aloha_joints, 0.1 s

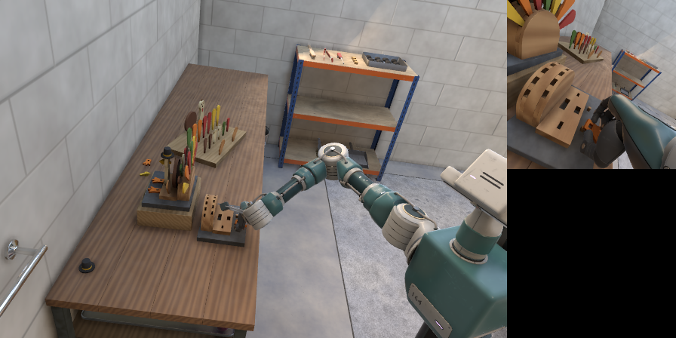R joints 97 90 -117 109 43 -99 142, 359 -573 43, 11 -24 -96, -42 -89 18, 7, tips 21 31 107, 18 62 108, 6 45 62, -10 43 56, -22 42 51. Torso joints 646. Base. Camera 800 381 960, -37 -76 -54, -92 36 13
[1.686, 1.577, -2.041, 1.900, 0.753, -1.735, 2.477, 0.07, 0.021, 0.031, 0.107, 0.018, 0.062, 0.108, 0.006, 0.045, 0.062, -0.010, 0.043, 0.056, -0.022, 0.042, 0.051, 0.646, 0.000, 0.000, 0.000]

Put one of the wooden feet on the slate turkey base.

[1.682, 1.575, -2.043, 1.897, 0.753, -1.730, 2.478, 0.00, 0.023, 0.048, 0.098, 0.021, 0.048, 0.100, 0.006, 0.045, 0.062, -0.010, 0.043, 0.056, -0.022, 0.042, 0.051, 0.646, 0.000, 0.000, 0.000]
